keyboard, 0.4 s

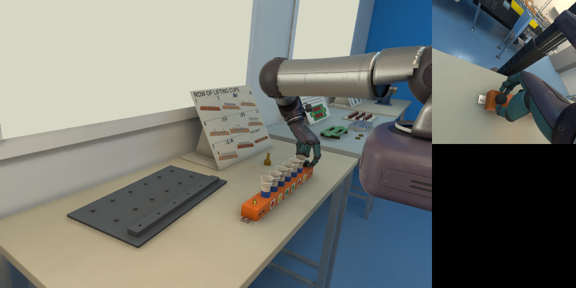R 340 363 1039, 0 100 0, 58 0 -81, 33, tips 15 23 124, 24 71 125, 6 71 125, -10 40 62, -21 40 56. Base. Camera 418, 2 29 96, 100 -6 0

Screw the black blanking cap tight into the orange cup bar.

> a1 r1 s2 q43 x1 middle 0 0 1 ring 0 0 1 little 0 0 2
